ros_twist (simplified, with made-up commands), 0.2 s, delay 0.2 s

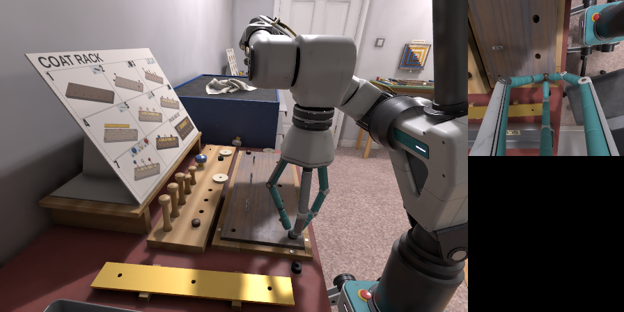R 431 136 44, 0 0 -100, -79 61 0, 10, tips 0 -12 199, 11 7 199, -9 5 199. Base. Camera 551 505 362, 0 -91 -42, -100 -1 3

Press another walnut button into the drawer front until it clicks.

twist: {linear: {x: 0.000, y: 0.000, z: 0.000}, angular: {x: 0.00, y: 0.00, z: 0.00}}
gripper: {position: 0.000}
thumb: {thumb_x: 0.000, thumb_y: 0.009, thumb_z: 0.002}
index: {index_x: -0.008, index_y: -0.004, index_z: 0.001}
middle: {middle_x: 0.006, middle_y: -0.005, middle_z: -0.001}
cmd_vel: {linear: {x: 0.000, y: 0.000}, angular: {z: 0.00}}
